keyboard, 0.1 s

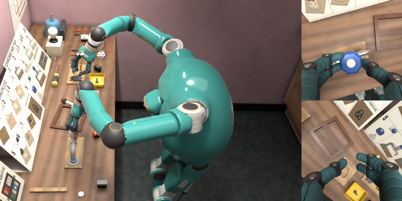R -268 1141 1488, -42 90 -8, -75 -30 59, 17, tips 0 -17 145, 12 17 147, -12 16 146. L -247 1205 1181, -27 96 7, 25 0 97, 33, tips 0 25 145, 12 -25 146, -12 -25 146. Base. Camera 1381, 6 66 75, 100 -8 0

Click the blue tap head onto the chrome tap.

L> f3 x14
